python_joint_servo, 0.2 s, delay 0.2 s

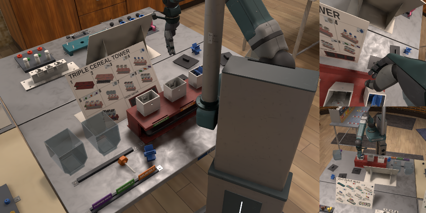R joints -61 41 83 57 25, 319 511 1062, -51 -39 -77, 63 44 -64, 16, tips 15 31 124, 21 62 126, 4 62 125. Torso joints 763. Base. Camera -794 -17 1811, 66 36 -66, 45 -89 -4
arm.servo_j([-1.056, 0.709, 1.456, 0.995, 0.430])
arm.gripper.move(0.016)
arm.move_thumb(0.015, 0.031, 0.124)
arm.move_index(0.021, 0.062, 0.126)
arm.move_middle(0.004, 0.062, 0.125)
torso.move(0.763)
base.move(0.000, 0.000, 0.000)

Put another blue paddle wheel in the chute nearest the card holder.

arm.servo_j([-1.056, 0.700, 1.470, 0.993, 0.430])
base.move(0.020, 0.000, 0.045)
